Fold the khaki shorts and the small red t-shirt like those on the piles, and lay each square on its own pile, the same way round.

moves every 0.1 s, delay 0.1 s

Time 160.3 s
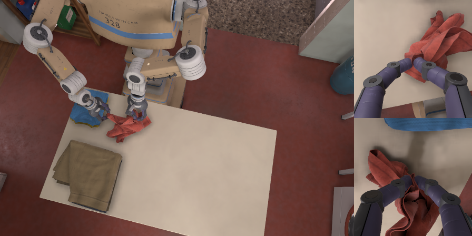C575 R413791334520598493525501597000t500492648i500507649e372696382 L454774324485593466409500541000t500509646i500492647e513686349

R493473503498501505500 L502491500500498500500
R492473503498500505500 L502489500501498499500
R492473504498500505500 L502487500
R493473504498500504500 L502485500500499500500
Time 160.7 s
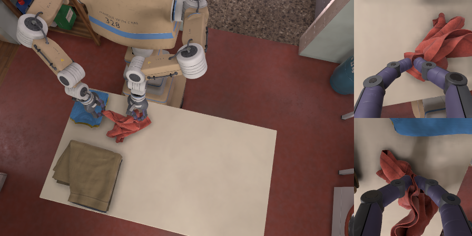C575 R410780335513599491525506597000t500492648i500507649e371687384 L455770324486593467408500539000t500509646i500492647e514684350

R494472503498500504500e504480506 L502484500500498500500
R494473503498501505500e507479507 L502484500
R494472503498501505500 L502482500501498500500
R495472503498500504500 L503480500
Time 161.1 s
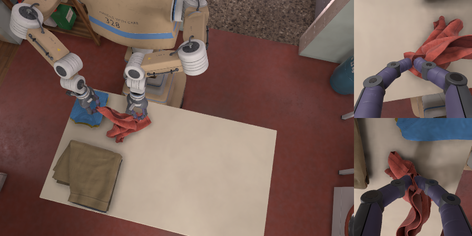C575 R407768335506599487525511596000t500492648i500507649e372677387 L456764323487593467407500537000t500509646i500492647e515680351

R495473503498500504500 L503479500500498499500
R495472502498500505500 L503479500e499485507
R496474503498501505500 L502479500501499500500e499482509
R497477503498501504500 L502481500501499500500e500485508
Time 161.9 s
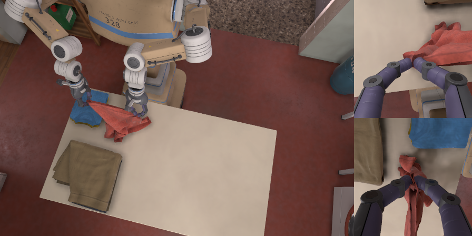C575 R403751336495598483524518595000t500492648i500507649e376667393 L458751322488594468406500533000t500509646i500492647e516670356

R500499501
hold
hold
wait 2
R500496502 L500496501
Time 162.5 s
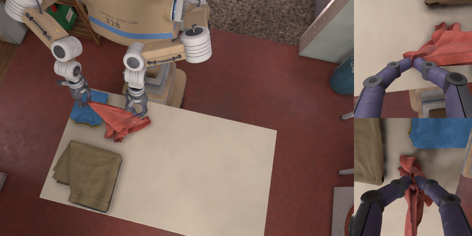C575 R404751336496598483524518595000t500492648i500507649e376667393 L458751322489594468406500533000t500509646i500492647e516670356

R500491502e499498497 L500492501e499498497
R500486502e498494495 L500486501e499494496
R499481501e499488496 L500480502e499488496
R499478502e500485497 L500477502e499485497
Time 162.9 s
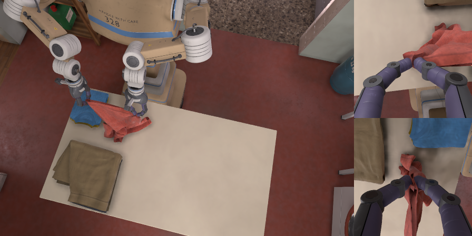C575 R404747336496598483525518595000t500492648i500507649e375664392 L458746322489594468406500533000t500509646i500492647e517667355

R500472502e501482498 L500472501e499482498
R500473502e501483498 L500474501e499482498
R499476502e501483498 L500476502e498483499
R500479501e501484498 L500478502e498484498
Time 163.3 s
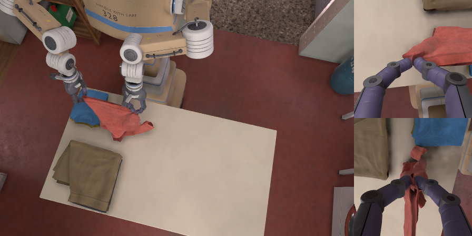C575 R404736336496598483524518595000t500492648i500507649e374655392 L458736322489594468406500533000t500509646i500492647e517658355

R500480501e501485497 L499479502e498484498
R500478502e501483497 L500478501e498482498
R500477502e501482498 L500478502e499482498
R499477502e501482498 L500477502e499482498
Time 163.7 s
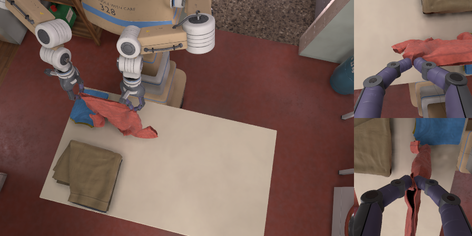C575 R404728336496598483525518595000t500492648i500507649e374649391 L458728322489594468406500533000t500509646i500492647e517653354

R499478502e501483498 L500477502e498482498
R500478502e501483498 L500477502e498483498
R500478502e501484498 L500479502e498483498
R500478502e501484498 L500479501e498483498
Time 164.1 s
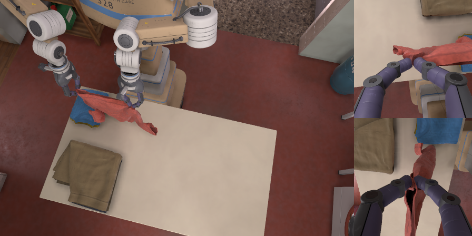C575 R404717336496598483524518595000t500492648i500507649e374639390 L458717322489594468406500533000t500509646i500492647e517642354

R500479502e501484498 L500478501e498483498
R499479502e501484498 L500478502e498484498
R499479502e501484498 L500479502e498484498
R500479502e501485497 L500479502e498484498
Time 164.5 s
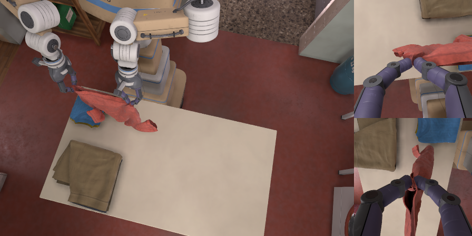C575 R403708336496598483524518595000t500492648i500507649e373631390 L458708322489594468406500533000t500509646i500492647e517635353

R500481502e501486496 L500481502e498485497
R500485502e500487496 L500484502e498487496
R500490502e500493496 L500489502e498493497
R500495502e501500497 Le498500498
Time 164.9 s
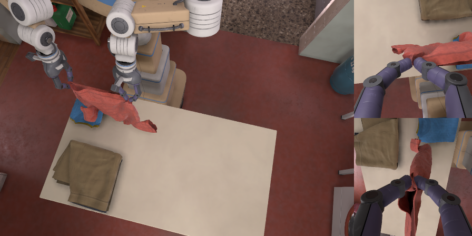C575 R404701336496598483524518595000t500492648i500507649e373626389 L458701322489594468406500533000t500509646i500492647e517629352

Re502503499
hold
hold
hold
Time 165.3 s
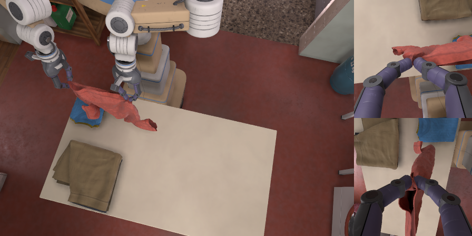C575 R404701336496598483525518595000t500492648i500507649e373626389 L458701322489594468406500533000t500509646i500492647e517629352

hold
L499498501
hold
hold
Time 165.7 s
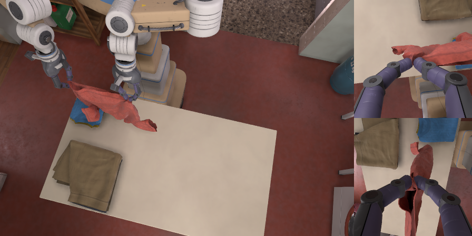C575 R404701336496598483524518595000t500492648i500507649e373626389 L458701322489594468406500533000t500509646i500492647e517629352

hold
hold
hold
hold
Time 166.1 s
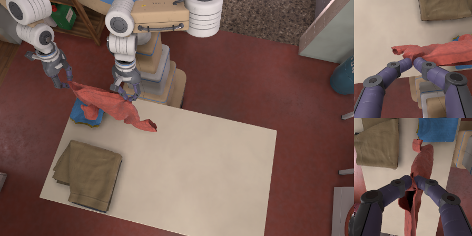C575 R404701336496598483524518595000t500492648i500507649e373626389 L458701322489594468406500533000t500509646i500492647e517629352

hold
hold
hold
hold
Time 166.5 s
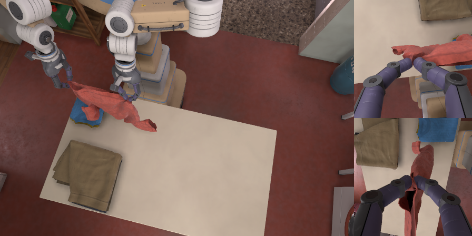C575 R404701336496598483524518595000t500492648i500507649e373626389 L458701322489594468406500533000t500509646i500492647e517629352

hold
hold
hold
hold
hold
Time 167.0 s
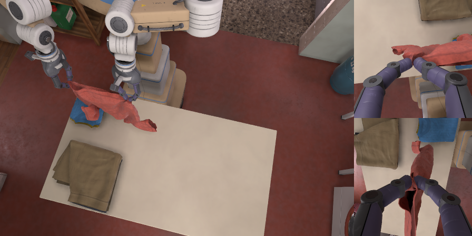C575 R404701336496598483524518595000t500492648i500507649e373626389 L458701322489594468406500533000t500509646i500492647e517629352

hold
hold
hold
hold
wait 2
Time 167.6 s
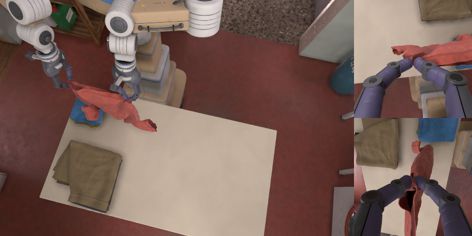C575 R404701336496598483524518595000t500492648i500507649e373626389 L458701322489594468406500533000t500509646i500492647e517629352

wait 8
B501506501
B502518503
L503499501 B503533505
B505545507
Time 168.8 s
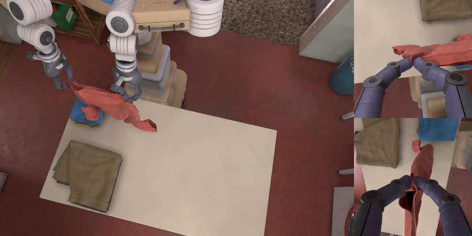C575 R405701335496598483524518595000t500492648i500507649e376626387 L460701321489594468405500533000t500509646i500492647e520629351

B506552509
B506559510
B505557509
B505553508
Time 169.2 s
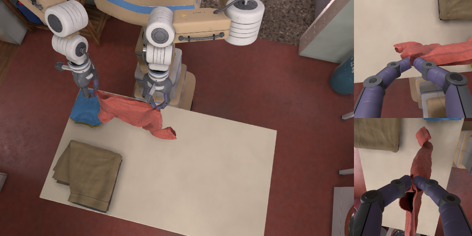C575 R435701324496598483521517596000t500492648i500507649e405626375 L490701312489594468405500530000t500509646i500492647e550629344

B505543507
B503530505
B501516503
B502508502
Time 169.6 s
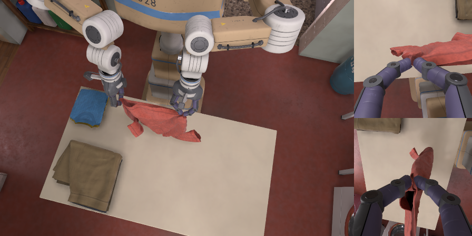C575 R453701319496598483520518596000t500492648i500507649e417626370 L508701307490594467404499528000t500509646i500492647e564629341

B505512504
B510523507
B514535510
B518545514
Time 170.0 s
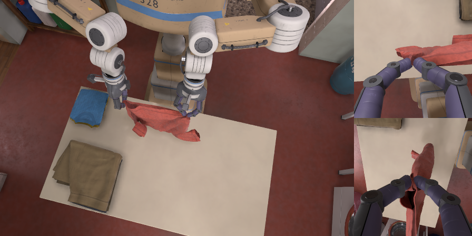C575 R458701315498598483518518597000t500492648i500507649e430626362 L513700305492594467404501527000t500509646i500492647e576630336

B521552516
B523556517
B523557517
B523557518
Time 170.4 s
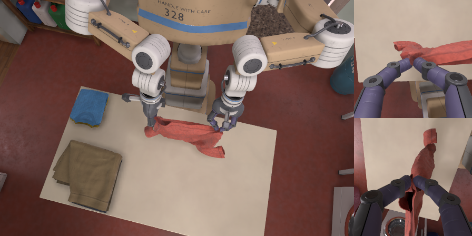C575 R487701299497598483513517598000t500492648i500507649e453626346 L543701291492594467402500522000t500509646i500492647e601629327

B522555517
B519548515
B516539512
B512529509
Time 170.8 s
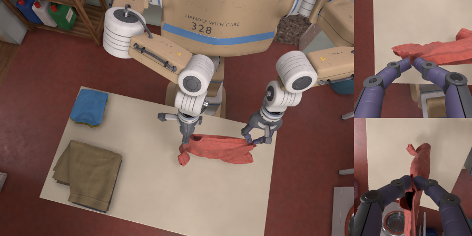C575 R514701286498598483509517598000t500492648i500507649e476626332 L570701281494594467401499517000t500509646i500492647e624629319

B506517505
hold
hold
hold
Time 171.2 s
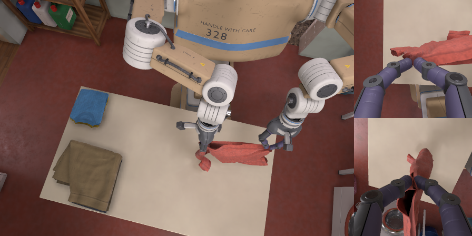C575 R520701283499598482507518598000t500492648i500507649e479626329 L576701279494594466401500516000t500509646i500492647e628629318

hold
hold
R501499501 L502499501
hold
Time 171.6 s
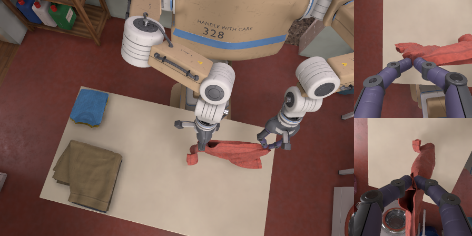C575 R520701283499598483507517598000t500492648i500507649e481626329 L576701278494594466401500516000t500509646i500492647e629629318

hold
hold
hold
R500498501
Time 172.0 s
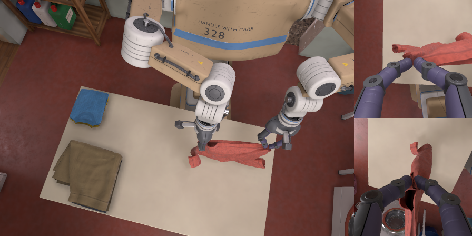C575 R520701283499598482507518598000t500492648i500507649e480626329 L576701279494594466401500516000t500509646i500492647e629629318

hold
Re503504501 L500498501e498503501
Re503506502 Le498505502
Re504506503 Le498506502
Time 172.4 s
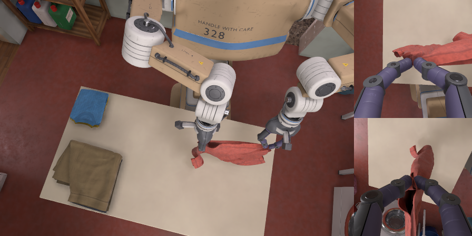C575 R520701283499598483507517598000t500492648i500507649e481627330 L576701278494594466401500516000t500509646i500492647e629630319

Re505506504 Le497505503
Re506508504 Le497506504
R499498502e507510505 Le497506505
Re508509506 Le496506507
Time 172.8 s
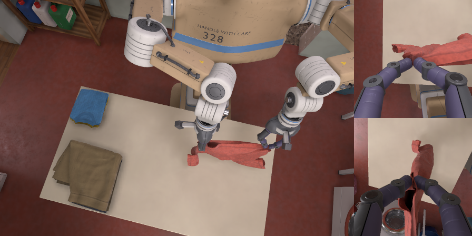C575 R520701283499598482507518598000t500492648i500507649e482630332 L576701279494594466401500516000t500509646i500492647e628632321

Re509509508 Le496506507
Re510509508 Le495506508
Re511509509 Le495507508
Re512510509 Le494508508
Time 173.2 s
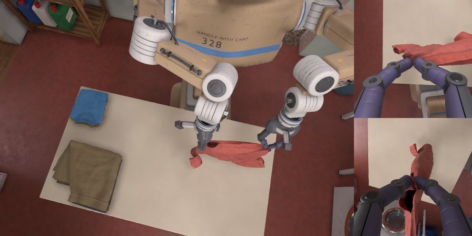C575 R520700283499598483508518598000t500492648i500507649e484632334 L576700279494594466401500516000t500509646i500492647e628634324

Re513511509 Le494508508
Re514511509 Le493507509
Re515512509 Le493508509
R499500502e516514509 Le493509509
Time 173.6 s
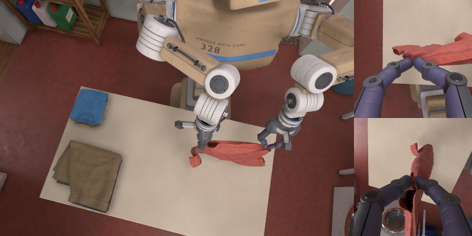C575 R520700283499598483507517598000t500492648i500507649e489636339 L576700279494594466401500516000t500509646i500492647e626637328

Re518515509 Le492510509
Re517515508 Le492509508
Re516514506 Le493508506
Re514513504 L499499502e493506505
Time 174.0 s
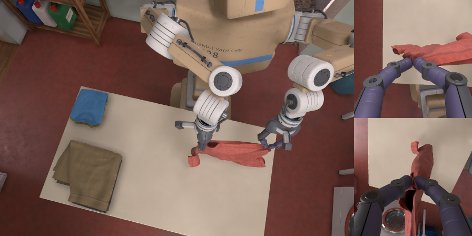C575 R520700283499598483507518598000t500492648i500507649e495641343 L576700279494594466401500516000t500509646i500492647e624640332

Re511511503 Le494505504
R499501503
Re505506500 L500500501e497504501
hold
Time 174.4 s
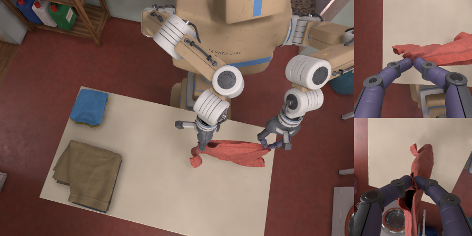C575 R520701283499598483507518598000t500492648i500507649e499645345 L576700279494594466401500516000t500509646i500492647e622642334

hold
hold
L499499502
hold
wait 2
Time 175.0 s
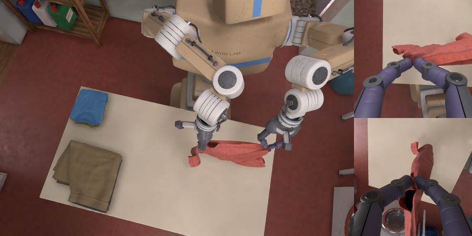C575 R520701283499598483507517598000t500492648i500507649e500646345 L576701278494594466401500516000t500509646i500492647e622642334

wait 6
R501500499498497501500 L502500505500497500500
R504501496496495502500 L505501508500494500500
R508502494495492502500e498499500 L508502510501491500500e501496504
R510503492494490503500e498500499 L509502513502488500500e500493507
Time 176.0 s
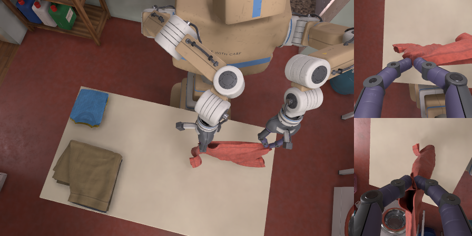C575 R521701281498598480503520598000t500492648i500507649e500646345 L577701280496594466401500512000t500509646i500492647e623642335

R510503492493489503500e500503497 L508502514502487500500e499493507
R512503491492488503500 L508503514502487500500e499494507
R512503491492489503500 L508504513502487500500e498495507
R512503491493489503500 L507503512501487500500e497494507
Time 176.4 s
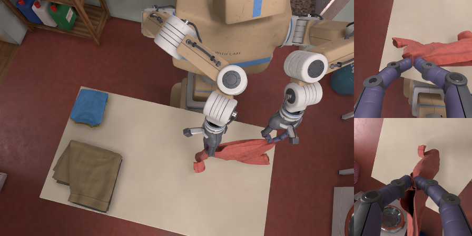C575 R527703276497595469484530594000t500492648i500507649e499646345 L582703285502595469400500491000t500509646i500492647e624638339

R513503491493489502500 L506503513501486500500e496494507
R513503491492489501500 L506503513502486500500e496495506
R513504491491489501500 L505503513502487500500e496495506
R514503491492489500500 L505502512502487500500e496495506
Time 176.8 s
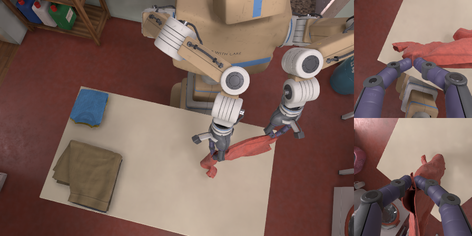C575 R533705271500591458468539586000t500492648i500507649e498646344 L585705290508596472405500470000t500508646i500492647e623635343

R515503491492489500500 L505502512502487500500e496496506
R516503491492489500500 L505503512502487501500e496496506
R516503492492490500500 L503503511501487501500e495496506
R516503493492490499500 L502502511501486500500e494497505
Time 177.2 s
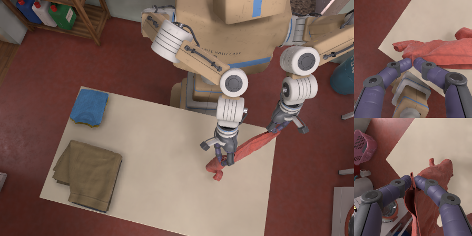C575 R539706266505586450456547576000t500492648i500507649e497647343 L588706294512596476411500454000t500508646i500492647e622634345

R516503493492490498500 L502502511501486501500e495499501
R516503492492490498500 L502503510502487501500
R517504492492489498500 L502503509502487501500
R518503493493489497500 L501502509501487501500e497501499
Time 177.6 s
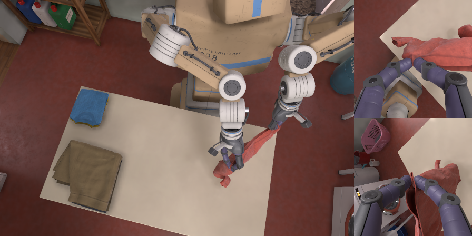C575 R547708262515580442446556563000t500492648i500507649e495649340 L589708298516597481422500437000t500508646i500492647e621633347

R518503494493490497500 L501502509501486501500e496499503
R518503494492490497500 L501503509501486501500e497500501
R519504495493490496500 L500503509501487501500
R520503495493490496500 L500502507501487501500
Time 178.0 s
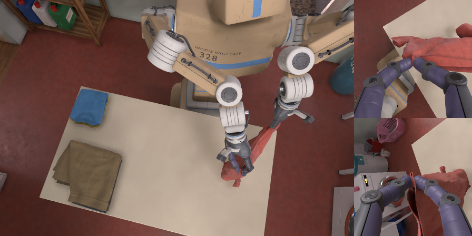C575 R555710258527573437439564547000t500492648i500507649e494652338 L590710302517597486437500422000t500508646i500492647e621633347

R524503495493490495500 L500502507501486501500
R526503495494490495500 L500502507501486501500
R526503495495490495500 L500502507501487502500e500501498
R523502496494491495500 L500502506500487502500e499499501
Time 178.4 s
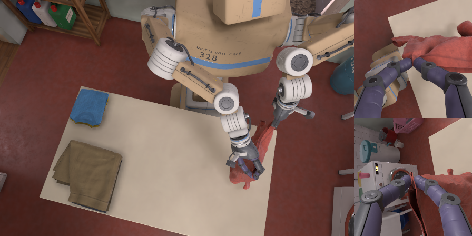C575 R568712255542564435438572530000t500492648i500507649e495658334 L590711305518598492456500410000t500508646i500492647e621633346

R517503498494491494500 L499503505500486501500e498501498
R511506499495491494500 L497505505501487501500
R501511500496494496500 L493510504501492502500
R492516502 L490516503501497503500
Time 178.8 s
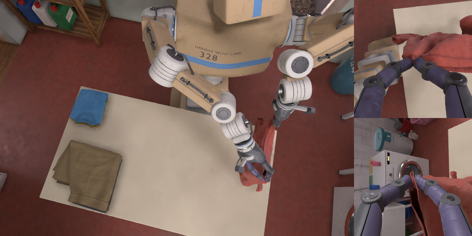C575 R575715253555555437440578517000t500492648i500507648e492663330 L590714306517598496474500403000t500508646i500492647e621634344

R487520505 L488521504
R484523505500499500500 L485523505500500503500
R483522505 L484522506500500503500
R483521506 L484521505500500503500
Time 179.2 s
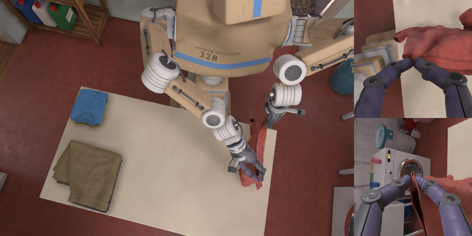C575 R569724254556554437440579515000t500492648i500507648e485667328 L584724308513599497476500403000t500508646i500492647e621639338

R483520505 L484519505501500503500
R483520505 L484519505501500503500
R484519505e489508497 L484519505500500503500
R483519506 L484520506500500503500
